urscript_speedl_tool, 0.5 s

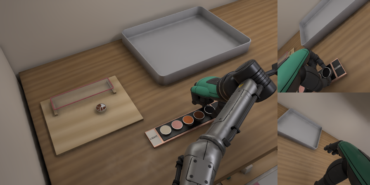R 384 238 499, 0 100 0, -29 0 96, 96, tips 15 -12 123, 21 106 124, 4 106 125, -13 107 122, -28 104 102. L 165 535 454, -1 100 0, 44 0 -90, 14, tips 16 -27 125, 16 -67 125, 7 -45 63, -10 -43 56, -22 -42 51. Base. Camera 1360, -3 71 70, 100 4 0

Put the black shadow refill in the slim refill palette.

speedl(in_tool([0.000, 0.000, 0.000, 0.00, 0.00, 0.00]), a=5) # right
rq_move(0) # right
set_thumb([0.000, 0.000, 0.000]) # right
set_index([0.000, 0.000, 0.000]) # right
set_middle([0.000, 0.000, 0.000]) # right
set_ring([0.000, 0.000, 0.000]) # right
set_little([0.000, 0.000, 0.000]) # right
speedl(in_tool([0.000, -0.001, -0.009, 0.00, 0.00, 0.00]), a=5) # left
rq_move(200) # left
set_thumb([-0.001, 0.016, 0.001]) # left
set_index([-0.001, -0.017, 0.001]) # left
set_middle([0.000, 0.000, 0.000]) # left
set_ring([0.000, 0.000, 0.000]) # left
set_little([0.000, 0.000, 0.000]) # left
set_base([0.000, 0.000, 0.000])
